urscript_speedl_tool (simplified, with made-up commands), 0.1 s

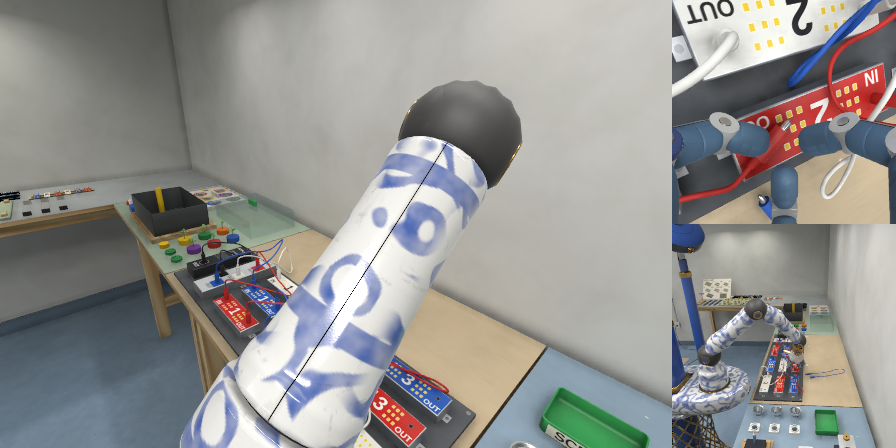R 40 479 579, -41 88 25, 9 -23 97, 22, tips 0 -19 133, 16 9 133, -16 10 132. Base. Camera 538, 1 37 93, 100 -1 0

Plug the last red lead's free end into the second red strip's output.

speedl(in_tool([-0.011, -0.012, 0.002, 0.26, 0.14, -0.56]), a=5)
rq_move(215)
set_thumb([0.000, 0.000, 0.000])
set_index([0.000, 0.000, 0.000])
set_middle([0.000, 0.000, 0.000])
set_base([0.000, 0.000, 0.00])
